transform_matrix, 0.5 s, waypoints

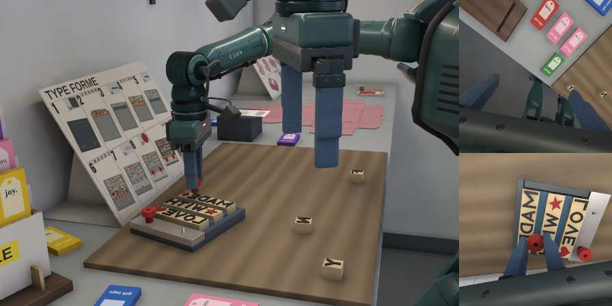R 519 -149 91, -1 0 -100, 18 98 0, 25. L 353 269 289, 0 0 -100, 18 -98 0, 110. Base. Camera 407 775 430, 5 -95 -30, -100 -4 -3
right matrix: -0.983 0.185 -0.009 0.519 0.185 0.983 0.004 -0.149 0.010 0.002 -1.000 0.091; gripper: 0.025
left matrix: 0.984 0.179 0.001 0.353 0.179 -0.984 -0.003 0.269 0.001 0.003 -1.000 0.289; gripper: 0.110
base: 0.000 0.000 0.000

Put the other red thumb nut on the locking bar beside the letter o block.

right matrix: -0.798 -0.602 0.004 0.531 -0.602 0.798 0.001 -0.040 -0.004 -0.001 -1.000 0.084; gripper: 0.015
left matrix: 0.986 0.168 0.002 0.353 0.168 -0.986 -0.002 0.270 0.002 0.003 -1.000 0.289
